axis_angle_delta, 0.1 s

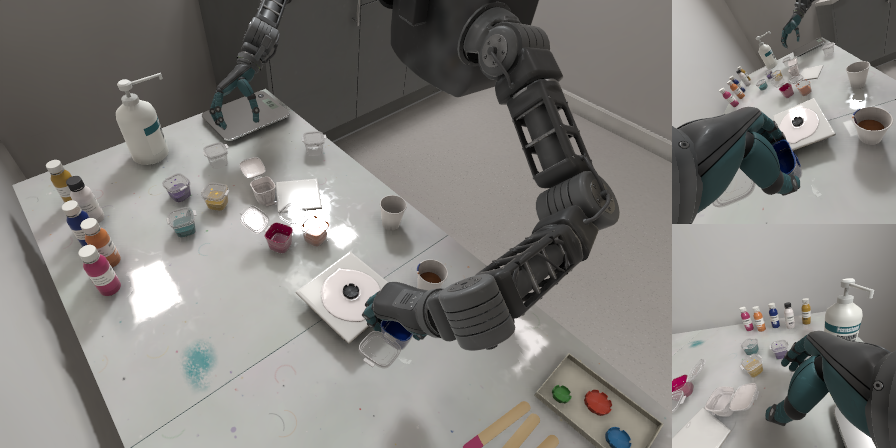R 504 -127 128, 8 65 -75, 99 -12 0, 66, tips 15 6 125, 21 87 126, 4 87 125, -13 87 122. L 449 541 122, -10 -6 -99, -44 90 -1, 44, tips 16 -15 124, 21 -72 125, 4 -74 125, -13 -72 122. Base. Camera 720 836 787, -31 -60 -74, -89 45 0

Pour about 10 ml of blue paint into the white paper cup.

right position: 0.0 0.0 0.0; gripper: 6.6; thumb: 0.0 0.0 0.0; middle: 0.0 0.1 0.0; ring: 0.0 0.0 0.0
left position: -2.0 -4.2 0.2; rotation: -0.05 -0.10 -0.99 9.1; gripper: 2.9; thumb: 0.0 -0.9 -0.1; index: 0.0 0.4 -0.1; middle: 0.0 0.2 -0.1; ring: 0.0 0.1 0.0
base: 0.0 0.0 0.0
